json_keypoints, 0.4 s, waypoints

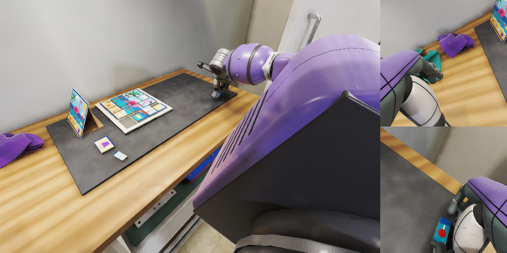R 386 -745 25, 15 -4 -99, -4 -100 3, 31, tips 16 15 107, 16 78 108, 7 43 75, -10 40 66. L 484 -31 206, 0 0 -100, -100 0 0, 96, tips 15 12 123, 21 -106 124, 4 -106 125, -13 -107 122. Base. Head -61 40. Camera 158 -74 404, 38 -67 -64, -87 -49 0
{"right": {"points": [367.3, -740.8, 143.0, 386.9, -719.7, 23.8, 384.7, -770.4, 25.3], "thumb": [15.6, 15.2, 107.2], "index": [15.9, 78.4, 107.7], "middle": [6.6, 43.4, 74.5], "ring": [-9.8, 40.0, 66.1]}, "left": {"points": [483.8, -31.3, 325.8, 425.8, -31.4, 205.8, 541.8, -31.4, 205.8], "thumb": [15.1, 12.0, 123.1], "index": [21.1, -105.7, 124.2], "middle": [4.0, -106.2, 125.3], "ring": [-12.5, -106.9, 121.6]}, "base": [0.0, 0.0, 0.000], "head": [-1.059, 0.698]}

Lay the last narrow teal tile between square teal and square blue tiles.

{"right": {"points": [367.4, -740.8, 133.7, 387.1, -719.6, 14.5, 384.9, -770.5, 16.0], "thumb": [15.4, 16.0, 107.3], "index": [15.4, 78.6, 107.7], "middle": [6.6, 43.4, 74.6], "ring": [-9.8, 40.0, 66.2]}}
